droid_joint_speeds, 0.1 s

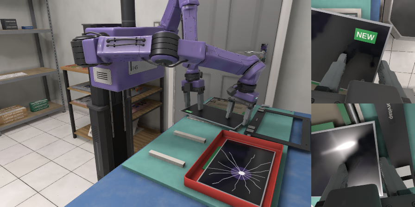R joints 96 -12 63 48 -31 -93 -1, 527 96 39, -13 2 -99, 98 -13 -14, 60. L joints 157 -7 26 142 -38 -12 -28, 323 123 39, 12 -2 -99, -98 13 -12, 60. Torso joints 713. Base. Camera 738 -745 400, -55 76 -35, 81 59 -1

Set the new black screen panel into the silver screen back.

[-0.02, -0.04, 0.00, -0.11, 0.03, -0.05, -0.04, 0.36, 0.02, -0.01, 0.01, 0.03, 0.00, 0.03, 0.01, 0.36, 0.000, 0.000, 0.000, 0.00]
